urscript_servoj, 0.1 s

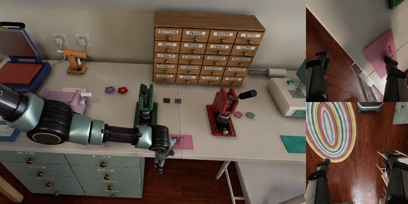R joints 57 0 59 0 -116 -90, 657 -237 322, 0 0 -100, 0 100 0, 126, tips 0 -75 146, 12 74 147, -12 74 147. L joints 25 12 47 -7 -59 -127, 575 426 -12, 22 31 -93, 54 75 37, 126, tips 0 76 145, 12 -74 147, -12 -74 147. Torso joints 849. Camera 505 -22 749, -1 71 -71, 100 4 3
servoj([0.9963, -0.0010, 1.0230, -0.0019, -2.0179, -1.5707]) # right
rq_move(0) # right
set_thumb([0.000, -0.075, 0.146]) # right
set_index([0.012, 0.074, 0.147]) # right
set_middle([-0.012, 0.074, 0.147]) # right
servoj([0.4446, 0.2106, 0.8159, -0.1230, -1.0223, -2.2114]) # left
rq_move(0) # left
set_thumb([0.000, 0.076, 0.145]) # left
set_index([0.012, -0.074, 0.147]) # left
set_middle([-0.012, -0.074, 0.147]) # left
set_torso([0.849])

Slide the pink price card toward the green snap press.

servoj([0.9956, -0.0012, 1.0248, -0.0021, -2.0189, -1.5707]) # right
servoj([0.2898, 0.2172, 1.0429, -0.1045, -1.1005, -2.1956]) # left
set_thumb([0.000, 0.075, 0.145]) # left
